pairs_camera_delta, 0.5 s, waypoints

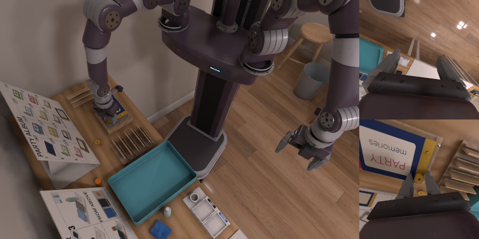R -313 -2 1057, -6 55 84, 91 38 -19, 32. L 362 117 732, -6 55 84, 82 50 -27, 94. Base. Camera 1765, 6 -55 -83

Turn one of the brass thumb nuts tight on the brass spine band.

R: position x=+0 y=+1 z=-1 rotation rx=+3.7 ry=-35.3 rz=-54.0 | L: position x=+0 y=+0 z=+0 | base forward=+0 left=+0 turn_left=+0.0
